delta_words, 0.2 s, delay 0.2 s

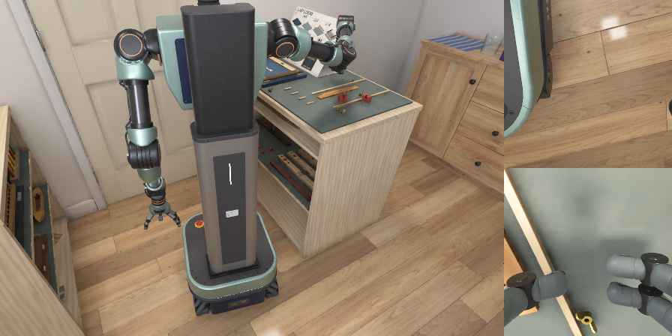R 436 610 1552, 1 100 0, -26 0 97, 27, tips 0 -23 129, 12 21 131, -12 21 131. L -411 1111 965, -6 100 -2, -97 -6 -23, 126, tips 0 75 145, 12 -74 147, -12 -74 147. Base. Camera 1480, 0 62 78, 100 0 0

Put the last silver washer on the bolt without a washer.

R down 1 away 1 close 1t500500500i500500500m500500500 L right 0 B537437500
